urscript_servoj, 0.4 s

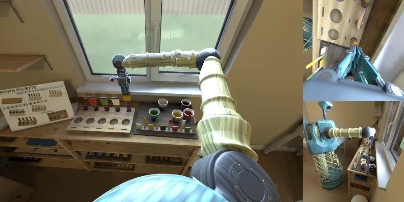R joints 103 53 74 100 97 84 -5, 763 -298 221, -1 -1 -100, 77 -64 0, 2. Torso joints 666. Base. Head -37 42. Camera 119 -50 741, 60 -44 -67, -60 -80 0
servoj([1.8053, 0.9216, 1.2919, 1.7507, 1.6942, 1.4648, -0.0802])
rq_move(249)
set_torso([0.666])
set_base([0.000, 0.000, 0.0000])
set_head([-0.6391, 0.7325])

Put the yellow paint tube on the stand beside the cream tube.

servoj([1.7885, 0.9166, 1.2825, 1.7490, 1.6831, 1.4361, -0.0755])
rq_move(255)
set_base([0.000, 0.000, 0.0001])
